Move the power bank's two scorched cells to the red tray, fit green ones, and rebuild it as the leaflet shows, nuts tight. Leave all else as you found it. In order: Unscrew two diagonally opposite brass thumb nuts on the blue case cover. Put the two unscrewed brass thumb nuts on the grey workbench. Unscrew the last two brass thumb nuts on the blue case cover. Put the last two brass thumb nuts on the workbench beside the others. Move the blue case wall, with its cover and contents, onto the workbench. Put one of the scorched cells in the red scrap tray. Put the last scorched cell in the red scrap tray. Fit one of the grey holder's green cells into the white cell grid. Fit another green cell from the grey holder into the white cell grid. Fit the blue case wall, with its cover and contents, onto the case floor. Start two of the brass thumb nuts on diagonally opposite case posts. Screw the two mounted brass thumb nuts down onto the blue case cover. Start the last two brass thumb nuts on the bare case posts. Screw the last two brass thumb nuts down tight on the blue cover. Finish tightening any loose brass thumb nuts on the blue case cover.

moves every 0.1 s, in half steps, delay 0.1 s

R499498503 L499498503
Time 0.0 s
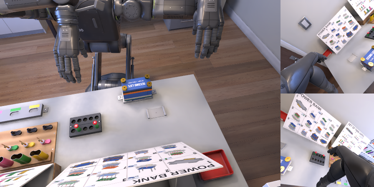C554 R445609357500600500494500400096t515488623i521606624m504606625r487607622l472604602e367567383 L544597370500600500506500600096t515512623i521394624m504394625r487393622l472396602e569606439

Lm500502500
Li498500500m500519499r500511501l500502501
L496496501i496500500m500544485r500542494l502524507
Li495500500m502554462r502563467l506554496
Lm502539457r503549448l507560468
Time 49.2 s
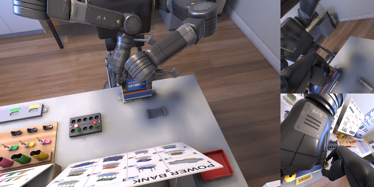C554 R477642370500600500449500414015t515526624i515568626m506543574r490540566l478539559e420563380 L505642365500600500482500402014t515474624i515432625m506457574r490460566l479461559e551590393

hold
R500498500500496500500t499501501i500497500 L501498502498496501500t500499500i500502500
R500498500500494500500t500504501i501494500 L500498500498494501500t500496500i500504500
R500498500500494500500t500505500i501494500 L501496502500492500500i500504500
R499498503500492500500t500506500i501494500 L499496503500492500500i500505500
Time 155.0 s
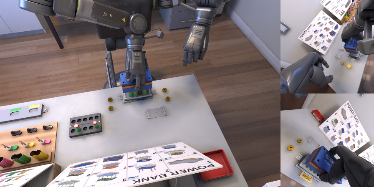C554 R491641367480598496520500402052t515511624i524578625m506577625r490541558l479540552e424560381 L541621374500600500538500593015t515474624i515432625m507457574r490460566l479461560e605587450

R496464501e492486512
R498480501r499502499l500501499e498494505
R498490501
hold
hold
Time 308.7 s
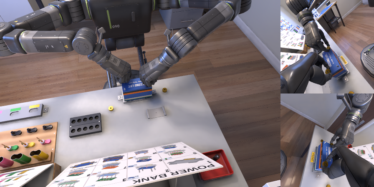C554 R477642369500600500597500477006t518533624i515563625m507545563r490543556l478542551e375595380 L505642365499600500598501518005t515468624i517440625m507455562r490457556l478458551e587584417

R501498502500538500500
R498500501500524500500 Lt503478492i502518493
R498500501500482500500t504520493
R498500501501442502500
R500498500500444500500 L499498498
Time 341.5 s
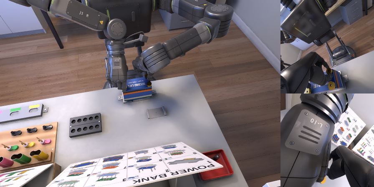C554 R479642360500600500502500400008t516531624i515562625m507545563r490543556l478542551e409554387 L503642375500600500536500407007t516468624i515438625m507455563r490457556l478459551e566595398

Rt501507498i501492498
hold
Rt501509498i502490497
Rt500506499i501492498
hold
Rt501508498i501490497
Rt501510497i502489496
Rt500507498i501492498 L501494502t499490497i502512496
R499496503t500501500i500498500 Lt500498499i501503499
R499492503t500499500i500501500 L499492503500498500500t500501500i500499500
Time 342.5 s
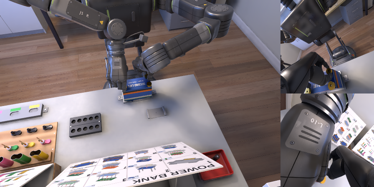C554 R479642360500600500502500400008t516531624i516562626m507545563r490543556l478542551e409554387 L503642375500600500536500407007t515469624i516438626m507455563r490457556l478459551e567595398

R499486503500494500500t500498500i500501500 L499486503500494500500t500501500
R501482502500480500500t500498500i500502500 L499480503498482501500t500502500i499498500e512488508
R501482502500454500500t500497500i500502500 L499480503498456501500t500502500e532484521
R498484501500432500500t500497500i500505500m500500501r500499501l500500501 L501486502500432500500t500503500i500495500m500500502r500501502l500501501e548486533
R498488501499418498500t499498500i499504499m500498504r500498503l500498504 L500490500500416500500m500503504r500504504l501503503e561490544
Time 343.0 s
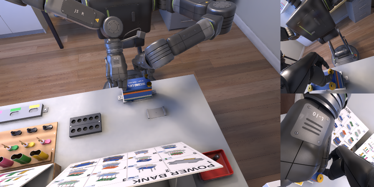C554 R479639360500600500519500402012t516528624i515565626m507545563r490543556l478542551e404554387 L503639375500600499551499414011t515471624i515436626m507455563r490457556l478459551e570592400

R499494503499412498500i499502499m499500506r501497504l500499503 L499492503500410500500t500502500i500498500m500501507r500501505l501502505e564488552
R499498503500412500500m499500506r500499506l501498505 L501496502501414502500m499500506r500501503e558484552
R500496500500420500500m500500502r500499505l501500503 L501496502499422503500m500500503r499499504l500500502
R500496500499424498500i500499500m500500502r500500504l500500503e452578476 L501498502498424501500m500500502r499500504l500500502
R500496500499426498500m500500502l500500502e455612462 L499498503500424500500m500500502
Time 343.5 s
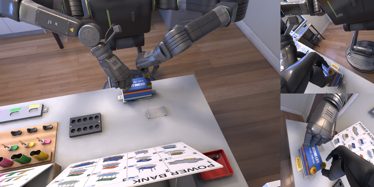C554 R479638360499600500581501441015t515526624i515569625m506544569r490540563l478540556e386564387 L503638375500600500596500472015t515474624i515432626m506457570r490459561l479461556e585588413

R496500501500424500500r500500502 L499498503500424500500m500500502r500500502l500500502
R496500501500422500500m500500502 L499498503498426501500m500500502e515452543
R501496502500424500500m500500502l501500501 L499496503498426501500m500500502r500501501l501500502e498434538
R501498504500426500500m500500502 L500496504501426502500e484420535
R501498502500428500500m500500502 L499496503501428502500m500499501r500501501
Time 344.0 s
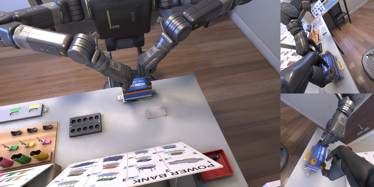C554 R479638360500600500600500505015t515526624i515568625m506544572r490540566l478540559e381586379 L503638374501600500592499539014t515474624i515432626m507457573r490459565l478461559e589577424

R498500501500430500500l500499501 L501498502500430500500
R498500501499430498500 L501498502500432500500e470456506
R501498502500430500500 L499498503500430500500e481492486
R501498502498422501500 L498500501500420500500e482516462
R503498501498408501500 L500498500500408500500
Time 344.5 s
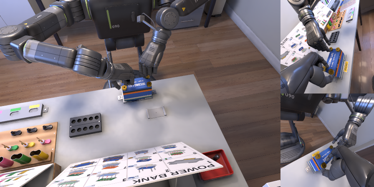C554 R478638360500600500577500564015t515526624i515568625m506544574r490540566l479539560e392594372 L503638375500600501551499586015t515474624i515432626m507456574r490460566l479461560e583562428

R501500502498400501500e595506479 L498496501500398500500
R499498503499396503500 L498496501499394498500
R497498503499404503500 L497500503499402498500
R499506503501418502500e571496495 L499504503499418498500
R500510500498442501500e548480500 L499508503499440498500
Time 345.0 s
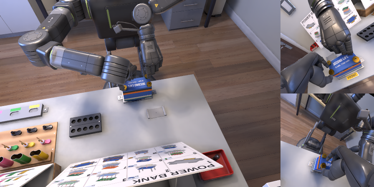C554 R479638360500600500501500600015t515526624i515568625m506544574r490540566l479539560e414596367 L503638375500600500467500594015t515474624i515432626m507456574r490460566l479461560e565556416

R500512500498464501500e529484501 L499514503500462500500
R501512502498480501500e518492501 L499514503500478500500
R501516502498490501500e511498500 L501514502502490499500
R501508502498496501500e505494502 L501508502
R499502503
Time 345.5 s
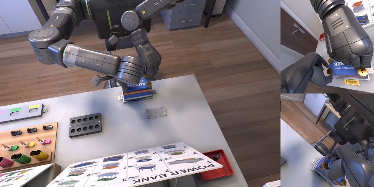C554 R479642360500600500469500595015t515526624i515568625m506544574r490540566l479539560e421593368 L503641375500600500438500579015t515474624i515432626m507456574r490460566l479461560e555556411

R499498503500500500500
hold
hold
hold
R501498502500504500500t499504500i500496500 L498498501500502500500t500496500i500506499
R499498503500506500500t499505500 L498500501498504501500
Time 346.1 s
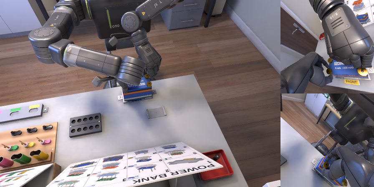C554 R479642360500600500468500595015t515526624i515568625m506544574r490540566l479539560e421593368 L503642375500600500438500579015t515474624i515432626m507456574r490460566l479461560e554556411

R498498501500506500500t500505500i500496500 L498500501498506501500t500496500i500506500
R499498503500508500500t500504500i500495500 L499500503500508500500t500496500i500499500
R499498503500510500500t501500500i500499500 L499498503500512500500t501496499i501505499
R499498503500514500500t501506498i501494498r500500499l500500499 L499498503500516500500t501490497i502512496m500500497r500500497l500500498
R501498502500528500500t502514496i502488496m500500497r500500497l501500497 L500498500500528500500t501485495i503517494l501500497
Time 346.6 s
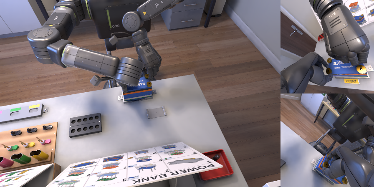C554 R479642360500600500475500597009t514530625i515564626m506544574r490540566l479539560e420593368 L503642375500600500443500582009t515470624i515436625m507456574r490460566l479461560e556556411

R501498502500542500500t502518494i503484494e470496501 L500498500500542500500m500500497r500500497
R499498503500558500500m500500497r500500497l501501497 L501498502500556500500t500490497i501511497m500500497r500500497l501499497
R499498503500570500500i502485495m500500497r500500497l501500497 L501498502500568500500t500489497i501510497m500500497e568520529
R499496503499574498500m500500497r500500497l500500498 L501498502500574500500t500487497i502512497m500500497r500500497l500500498
R500496500499574498500t504516495m500500497r500500497l500500498e432494512 L499496503498576501500t500486496i502514496m500500497r500499497l500500498
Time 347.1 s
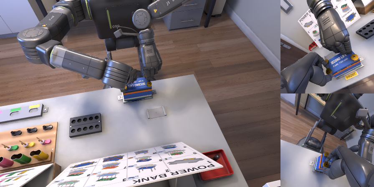C554 R479642360499600500517500598006t513532624i516562625m507544570r490540562l479539556e410593368 L503642374500600500482500598007t516470624i515438625m507456569r490460561l479460555e568559415

R500496500499574498500m500500497r500500497l500500498 L501498502498576501500t500484495i503515495m500500497l500500498
R501496502500576500500 L501498502500576500500m500500497r500499497l500499498
R499498503500576500500t504516495m500500497r500501498l500501498e435484522 L501498502500576500500t500483495i503517494m500500497l500499498e546528529
R499498503499576498500 L499498503500576500500m500499498r500499498
R498496501499574498500 L501498502500572500500
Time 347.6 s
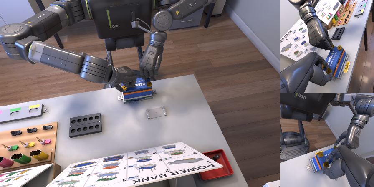C554 R479642360499600500576501565006t514532624i515562625m507544566r490540558l479539553e393591372 L503642374501600500549500587007t516469624i516439625m507456564r490459557l478460552e584567424

R498496501499572498500m500501498r499501499l500501499e455466529 L500498500501572502500m500499499r500498499l500499499e535568495
R498496501500572500500 L500498500500574500500
R499498503500574500500 L501498502500576500500
R499498503499574498500t504516495r500502499l500501500e488428535 L501498502498576501500
R499496503499572498500 L501498502500574500500
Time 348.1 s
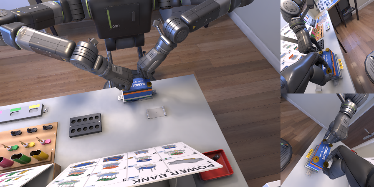C554 R479642360500600500600500504007t514532624i515562625m507545563r490541556l478541551e382581380 L503642374500600500592499539007t516469624i516438625m507455563r490457556l478459551e591582422

R499496503500568500500e533400539 L501498502500568500500
R498498501500562500500 L498498501500564500500
R498498501501560502500e549426530 L499498503500560500500
R499498503501562502500e534466510 L498498501499560498500e467516461
R499498503500564500500e518502491 L498498501499562498500
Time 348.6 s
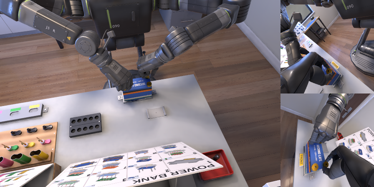C554 R479642360500600500585500447006t515532624i515562625m507545563r490543556l478542551e390558389 L503642375499600500598501479007t516469624i516438625m507455563r490457556l478459551e586592414

R498498501498568501500e516520476 L498498501499568498500
R498496501498572501500 L498498501500572500500
R500496500500576500500 L500498500500574500500e444506458
R501496502500576500500 L501498502499574498500
R501496502500564500500 L499498503499564498500
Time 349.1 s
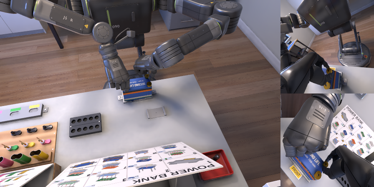C554 R479642360500600500538500408007t515532624i515562625m507545563r490543556l478542551e398558386 L503642374499600500568501426007t517468624i516438625m507455563r490457556l478459551e575595403

R501498502500548500500 L498498501499548498500e461490479
R501498502500528500500 L498498501499528498500
R499496503
hold
hold
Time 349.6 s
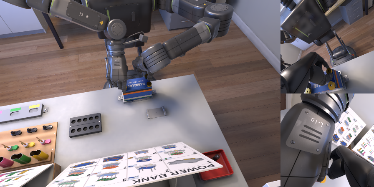C554 R479642360500600500502500400007t515532624i515562625m507545563r490543556l478542551e409555386 L503642375500600500536500407007t517468624i516438625m507455563r490457556l478459551e566594398

Rt502514496i502488496 Lt499486496i502515495
R498494501t501506499i501495499 L501494502t500494498i501506498
R500488500500494500500t500499500i500501500 L501488502500494500500t500501500i500499500
R501482502500484500500 L498482501500484500500t500501500i500499500
R499478503500462500500t500499500i500502500 L499480503500460500500t500502500i500499500e526486517
R497482503500438500500t500498500i500502500 L499484503500436500500t500503500i500498500e544486530
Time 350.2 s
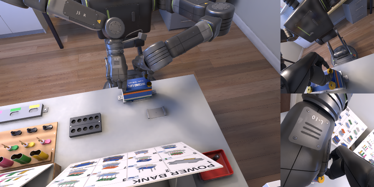C554 R479640360500600500511500401009t515531624i515563625m507545563r490543556l478542551e407555386 L502640374500600500544500410009t516469624i516436626m507455563r490457556l478459551e567593399

R499488503500418500500t500496500i500503500m500499505r500498504l501498502 L501488502500420500500t500504500i500496500m500500503r500501502l500501501e561486544
R501494502500410500500t500496500m500499506r500499504l500499503 L501492502498412501500t499503500i499497500m499501506r500502506l501502505e563488550
R498496501499412498500i500502500m500500506r500498507l501498505 L501494502498412501500i499498500r500501504l500501504e560486553
R498496501499420498500m499500504r500500504l500500504 L499496503501420502500m500500504r500501503l500500504
R501498502499424498500m499501503r500500503l500500502e453570480 L499498503501424502500m500499504r500502504l500501504e542478546
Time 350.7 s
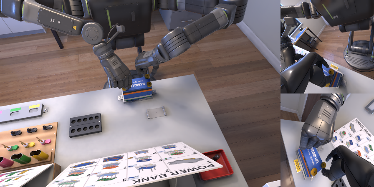C554 R479638360499600500575500433014t515526624i515567625m507544569r490541562l478540555e388562387 L503638374501600500593499463015t516474624i515432626m506456568r490459560l478460555e582589410

R501500502500424500500m500500502r500500502l500500502e459600467 L501500502498424501500m500500502l501501504
R498500501500424500500m500500502r500500502e473604466 L501498502498424501500m500500502
R498498501502424499500m500500502 L499496503500424500500m500500502r500500502
R498498501500424500500m500500502r500499501l500500501 L499496503500426500500e502438538
R499498503500426500500m500500502r500499501 L499496503498428501500m500500502r500499501e486420536
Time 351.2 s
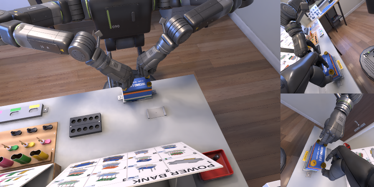C554 R479638360500600500600500495015t515526624i516568625m506544572r490541565l478540558e380583380 L502638374501600500595499531015t515474624i515432626m506456572r490461565l479461559e590581422

R501498502500428500500l501500501 L500498504498428501500
R501500502500428500500 L500498504501430502500m500501501
R501500502500430500500l501499501 L501498502501432502500m500501501e465446510
R501498502500432500500 L500498500500430500500e477482490
R500498500500422500500 L499498503499420498500e482510466
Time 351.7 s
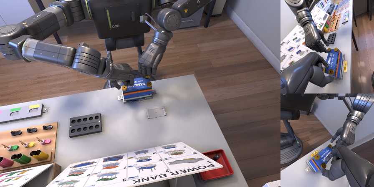C554 R479638360500600500583500556015t515526624i516568625m506544574r490540566l479539559e389593373 L503638375500600500559500581014t515474624i515432626m507457574r490460566l479461559e583562429

R500498500498410501500 L498498501500410500500e466504453
R501498502498402501500 L500496500500400500500
R499498503500396500500e597502485 L498498501500394500500
R499502503500402500500 L496498501499402498500
R499504503499414503500e575484498 L496502501499414498500
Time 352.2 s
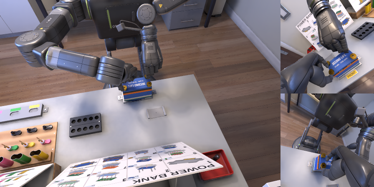C554 R479638360501600501512499599015t515526624i516568625m506544574r490540566l479539560e409596368 L503638374500600500478500597014t515474624i515432626m507457574r490460566l479461559e570558418

R499510503499438503500e553470503 L499508503500436500500
R501510502498460501500e534470504 L501512502500458500500
R501514502498478501500e519484503 L501516504500476500500
R498514501498488501500 L499516503502488499500
R498508501 L499510503
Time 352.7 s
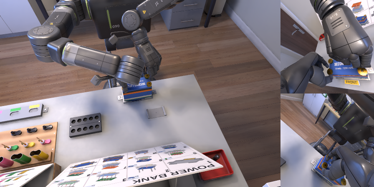C554 R479641360500600500470500595015t515526624i516568625m506544574r490540566l479539560e421592368 L503641374500600499439500579014t515474624i515432626m507457574r490460566l479461559e555556411

R499504503
R501500502
hold
Ri499501500 Li500501500
Rt500505500i499497500 Lt499496500i500506500
R499498503500504500500 L498498501498504501500
R499498503500508500500t500505500i500496500 L499498503498506501500t500496500i501506500
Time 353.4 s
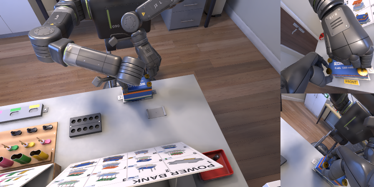C554 R479642360500600500469500595014t515527624i515568625m506544574r490540566l479539560e421592368 L503642374500600500438500578013t515473624i515434626m507457574r490460566l479461559e554556410

R499498503500508500500t500499500i500496500 L501498502500508500500t500501500i500502499
R499498503500508500500t500499500i500496501 L501498502500510500500t501494498i501508497m500500499
R499498503500512500500i500496500 L499498503500512500500t501487496i502514495m500500497r500500497l500500498
R501498502500522500500t501504499 L499498503499522498500t501482495i503517495l501500497e515498509
R501498502500536500500t501511497i501491496m500499498r500500498l500501498 L499498503499536498500t501484495m500500497r500500497
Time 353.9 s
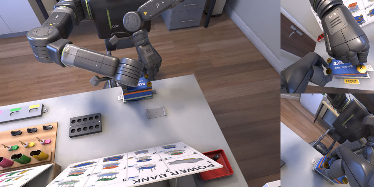C554 R479642360500600500476500597011t515528625i515563626m506544574r490540566l479539560e420592368 L503642374500600500444500583008t515470624i515438625m507457573r490460565l479461559e557557411

R499496503500552500500t502517495i503485494m500500497r500500497l500500497e460498501 L499498503500552500500m500500497r500500497l501499497
R498496501500566500500t502517495i503484494m500500497r500500497 L499498503501564502500m500500497
R498496501500574500500m500500497r500500497l501500497e437492508 L501498502500572500500i502516494m500500497r500500497l500500498e575524530
R499496503499574498500m500500497r500500497 L499498503500576500500m500500497r499500497l500500498
R499496503499574498500i502486495m500500497r500500497l501501498 L499498503500576500500
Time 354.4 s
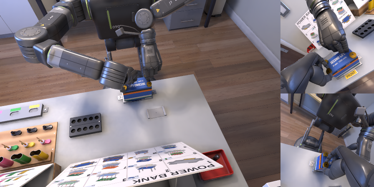C554 R479642360499600500525500597006t513531624i516561625m506544571r490540562l479539556e408592369 L503642374500600500490500599007t517469624i515439625m507456568r491460560l479460554e570560417

R498496501499576498500t505516495m500500497r500500497l500500498e432490519 L501498502500574500500t499485495m500500497r500499498l500499498e564532535
R498496501500576500500 L501498502500574500500
R498496501500576500500m500500497r500501498l500500498 L501498502500576500500
R498496501499574498500e444474527 L501498502501574502500m500499498r499499499l500499499
R498496501497572499500m500500497r500501498l500501499 L501498502501570502500
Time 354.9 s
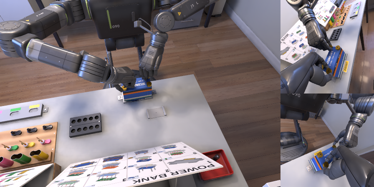C554 R479642360499600500581500559006t513532624i517561625m507544566r490540558l479539553e391589373 L503642374501600500556500583006t517469624i515439625m507456564r491459557l479459552e585568424

R499496503497570499500 L501498502501570502500e531566492
R499496503499572498500 L501498502500572500500t498486496i503517494r500498499
R498496501500574500500t505515496m500501499r499501499l500501499e486434534 L501498502502574499500
R498496501500576500500 L498498501502576499500
R501496502498572501500e533390545 L499498503501572502500
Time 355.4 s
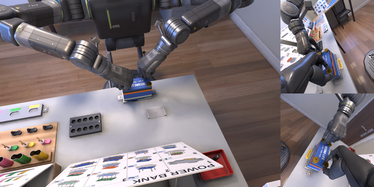C554 R479642360500600500600500497006t515532624i516562625m507544563r490541557l478541552e383577381 L503642374501600499595500532007t517469624i515439625m507455563r490457556l478458551e591583422

R501496502498562501500r500502499e557382550 L501498502501564502500
R499496503498556501500 L501498502502558499500
R499496503500554500500e559426539 L500498500501554497500
R497496503500554500500e535466518 L498498501499554498500
R499498503500554500500e514498497 L498498501500554500500
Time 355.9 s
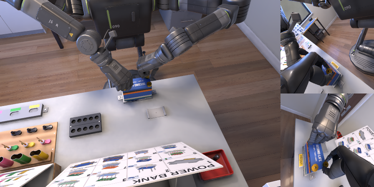C554 R479642360500600500583500445007t515532624i516562625m507545563r490543556l478541551e396551393 L503642374500600499597500476007t516469624i515438625m507455563r490457556l478458551e586592413

R499498503500562500500e509518479 L498496501502560499500
R500496500500570500500e511530468 L500498500501568497500
R500496500500574500500e524532462 L498498501499574498500
R499496503500576500500e545518471 L499498503499576498500
R499496503498566501500 L499496503501566497500
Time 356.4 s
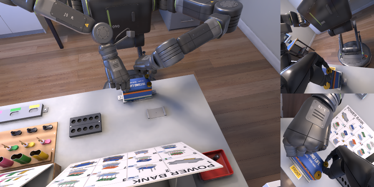C554 R479642360500600500540500408006t516532624i516562625m507545563r490543556l478541551e400555388 L503642374499600499569500427007t516469624i515439625m507455563r490457556l478458551e575595403

R501496502498550501500 L499498503501550497500e455490475
R501496502500530500500 L498498501499530498500
R499496503500512500500 L498496501499512498500
hold
hold
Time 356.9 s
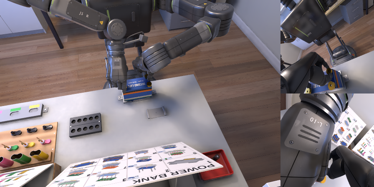C554 R479642360500600500502500400007t516532624i516562625m507545563r490543556l478541551e409554386 L503642375500600500537500407007t516469624i515439625m507455563r490457556l478458551e567594398

hold
hold
Lt498486496
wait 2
R499494503t502510497i501490497 Lt499491497i502511496
R499492503t500502499i500498499 L500494500t500498499i500503499
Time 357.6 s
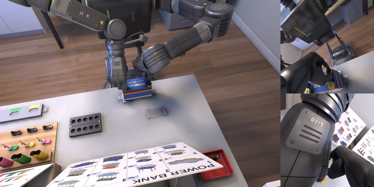C554 R479642360500600500502500400007t516532624i516562625m507545563r490543556l478541551e409554387 L503642375500600500536500407007t515469624i515439625m507455563r490457556l478458551e567594398

R499486503500494500500t500499500i500501500 L500488500500494500500t500501500i500499500
R499480503500484500500t500499500i500501500 L499482503500484500500t500502500i500499500
R499480503500462500500t500498500i500501500 L499480503500460500500t500502500i500499500e526488517
R498484501500438500500t500495500i500503500m500499502r500499501l500499501 L499484503500436500500t500503500i500498500e545482531
R498490501500418500500m500499506r500499502l501498503 L501488502500418500500t500503500i500496500m500501505r500502504l500500503
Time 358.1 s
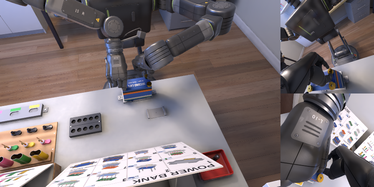C554 R479639360500600500516500401009t516530624i516564625m507545563r490543556l478541551e404554387 L502639374500600500549500413010t515471624i515436626m507455563r490457556l478458551e569592400

R499494503500410500500t499497500i499502500m500498507r500498506l501498505e418540501 L501492502498412501500m500501504r500501503l500501503
R499496503500412500500i499501500m500499507r500499504 L501494502498412501500m499500507r500502506l501502506
R500496500499420498500i499501500m500500502r500497504 L499496503501418502500r500500504e548480550
R502496499501424497500m500500502r500499505l500500502e451570479 L499496503501424502500t500501501m500499504r500500504l500500503
R500498500500424500500m500500502e455604464 L501498502498426501500m500500502r500500502l500500502
